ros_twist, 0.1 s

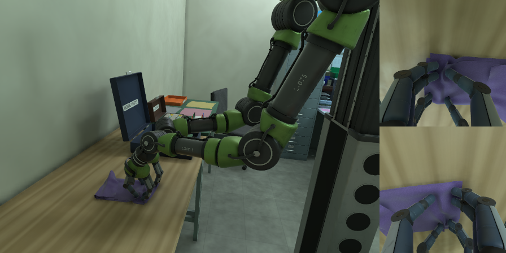R 572 -37 838, -3 8 -100, -100 0 3, 30, tips 0 -23 145, 12 24 146, -12 23 146. L 574 54 837, -3 -8 -100, 100 1 -3, 11, tips 0 13 142, 12 -16 144, -12 -14 144. Base. Camera 291 768 1356, 14 -94 -31, -99 -16 5

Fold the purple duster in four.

right_twist: {linear: {x: 0.000, y: 0.000, z: 0.000}, angular: {x: 0.00, y: 0.00, z: 0.00}}
right_gripper: {position: 0.022}
right_thumb: {thumb_x: 0.000, thumb_y: 0.000, thumb_z: 0.000}
right_index: {index_x: 0.000, index_y: 0.000, index_z: 0.000}
right_middle: {middle_x: 0.000, middle_y: -0.015, middle_z: 0.000}
left_twist: {linear: {x: 0.000, y: 0.000, z: 0.000}, angular: {x: 0.00, y: 0.00, z: 0.00}}
left_gripper: {position: 0.000}
left_thumb: {thumb_x: 0.000, thumb_y: 0.000, thumb_z: 0.000}
left_index: {index_x: 0.000, index_y: 0.017, index_z: -0.001}
left_middle: {middle_x: 0.000, middle_y: 0.019, middle_z: 0.006}
cmd_vel: {linear: {x: 0.000, y: 0.000}, angular: {z: 0.00}}
